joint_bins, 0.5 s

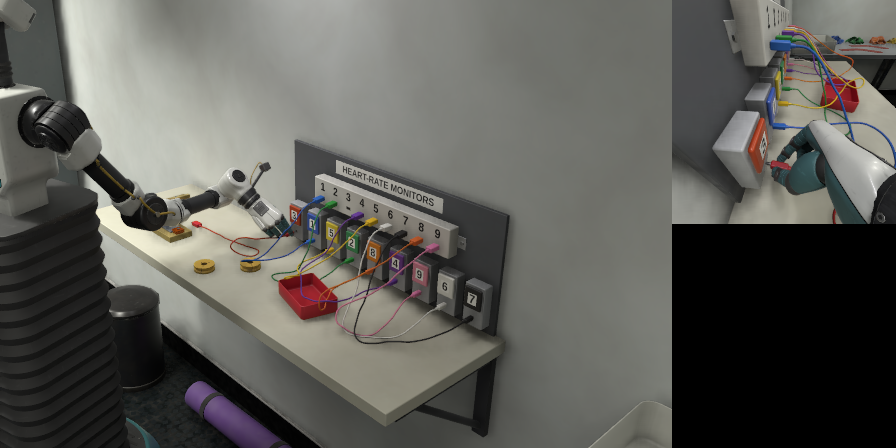R joints 29 8 58 -42 -77 134, 559 -447 915, 53 -27 -81, -47 -88 -1, 1, tips 17 36 124, 17 57 126, 6 45 62, -10 43 56, -22 42 51. Torso joints 444. Base. Camera -1085 -1590 1829, 79 47 -41, 51 -86 1

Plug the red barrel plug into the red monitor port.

133 128 121 127 130 130 0 128 128 128 128 128 128 128 128 128 128 128 128 128 128 128 128 128 128 128
